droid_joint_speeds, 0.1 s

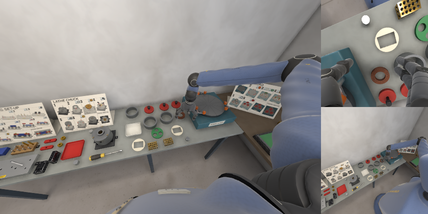R joints 92 55 -112 114 -71 -8 81, 647 -348 126, 1 0 -100, 40 92 0, 116, tips 0 -70 177, 15 69 178, -15 68 178. Torso joints 835. Base. Head -12 46. Camera 135 -25 848, 68 -14 -72, -21 -98 0

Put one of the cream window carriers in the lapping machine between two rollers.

[-0.28, -0.16, 0.05, 0.11, 0.11, -0.23, 0.92, 0.23, 0.000, 0.000, 0.000, 0.000, 0.000, 0.000, 0.000, 0.000, 0.000, 0.002, 0.000, 0.000, 0.00, 0.00, 0.00]
